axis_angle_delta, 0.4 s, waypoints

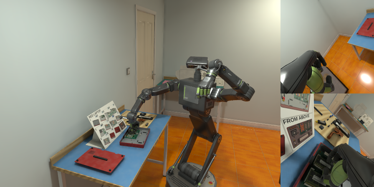R 501 -324 23, -3 -2 -100, -79 -61 4, 10, tips 18 27 107, 18 61 108, 6 44 74, -10 40 66, -21 39 59. L 482 357 504, -1 1 -100, -100 -9 1, 18, tips 17 -23 106, 17 -70 108, 6 -43 74, -10 -40 66, -22 -39 60. Base. Camera 1489 998 877, -60 -74 -29, -78 63 0

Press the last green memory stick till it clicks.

right position: 0.0 0.0 0.0; gripper: 0.8; thumb: 0.0 -0.2 0.0; index: 0.1 -0.8 0.0; middle: 0.0 0.0 0.0; ring: 0.0 0.1 -0.1; little: 0.0 0.1 -0.1
left position: 0.0 0.0 0.0; rotation: 0.72 -0.70 -0.04 0.1; gripper: 1.9; thumb: 0.0 0.0 0.1; index: 0.0 0.0 0.0; middle: 0.0 0.0 0.0; ring: 0.0 0.0 0.0; little: 0.0 0.0 0.0
base: 0.0 0.0 0.0
